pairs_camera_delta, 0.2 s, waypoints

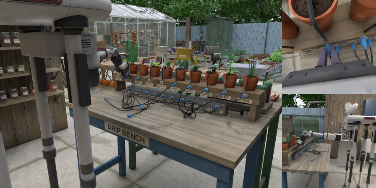R -115 -129 1632, 36 72 60, 75 16 -64, 12. Base. Camera 438, -1 -97 -26

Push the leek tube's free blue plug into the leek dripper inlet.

position x=+4 y=-1 z=+4 rotation rx=+1.9 ry=+0.1 rz=-1.1 grip=-12 | base forward=+0 left=+0 turn_left=+0.0
